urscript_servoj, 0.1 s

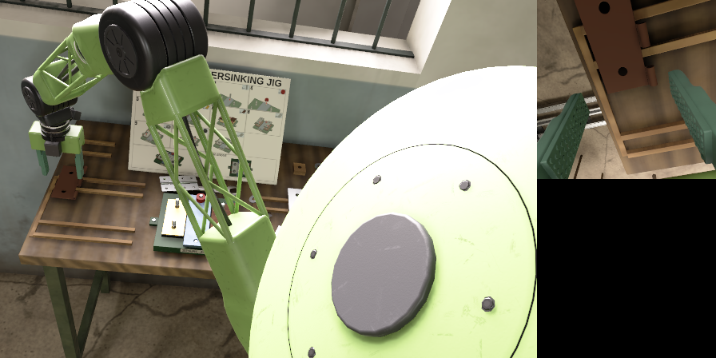R joints -9 34 101 0 45 47, 835 120 76, 0 0 -100, -62 -79 0, 73. Torso joints 539. Base. Camera -124 412 1003, 50 -54 -68, -62 -77 15
servoj([-0.1523, 0.6014, 1.7608, 0.0055, 0.7793, 0.8134])
rq_move(76)
set_torso([0.539])
set_base([0.000, 0.000, 0.0000])

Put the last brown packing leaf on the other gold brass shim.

servoj([-0.1317, 0.6426, 1.7422, 0.0061, 0.7573, 0.7925])
rq_move(71)
set_base([0.000, 0.000, 0.0002])
